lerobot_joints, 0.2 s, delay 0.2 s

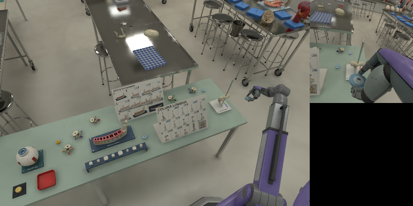R joints 50 110 135 30 -81 -7, 561 -418 389, 20 37 -91, 85 -53 -3, 13, tips 15 21 122, 15 65 123, 7 33 78, -8 30 70, -18 31 63. Torso joints 606. Base. Camera 92 621 1390, 55 -33 -76, -49 -87 3
{"j1.pos": 50.2, "j2.pos": 110.2, "j3.pos": 135.2, "j4.pos": 30.0, "j5.pos": -80.6, "j6.pos": -6.5, "grip.pos": 14, "thumb_x.pos": 15.3, "thumb_y.pos": 20.7, "thumb_z.pos": 121.8, "index_x.pos": 15.4, "index_y.pos": 64.8, "index_z.pos": 122.6, "middle_x.pos": 6.6, "middle_y.pos": 33.2, "middle_z.pos": 78.1, "ring_x.pos": -8.4, "ring_y.pos": 29.8, "ring_z.pos": 70.4, "little_x.pos": -17.6, "little_y.pos": 31.1, "little_z.pos": 62.9, "t1.pos": 606.4, "forward.pos": 0.0, "left.pos": 0.0, "turn_left.pos": 0.0}

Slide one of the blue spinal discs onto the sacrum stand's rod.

{"j1.pos": 50.2, "j2.pos": 110.2, "j3.pos": 135.2, "j4.pos": 30.0, "j5.pos": -80.6, "j6.pos": -6.5, "grip.pos": 1, "thumb_x.pos": 14.9, "thumb_y.pos": 25.8, "thumb_z.pos": 120.9, "index_x.pos": 15.7, "index_y.pos": 61.2, "index_z.pos": 121.5, "middle_x.pos": 6.6, "middle_y.pos": 33.2, "middle_z.pos": 77.8, "ring_x.pos": -7.9, "ring_y.pos": 29.6, "ring_z.pos": 68.9, "little_x.pos": -17.0, "little_y.pos": 30.7, "little_z.pos": 63.4, "t1.pos": 606.4, "forward.pos": 11.9, "left.pos": -121.4, "turn_left.pos": 7.0}
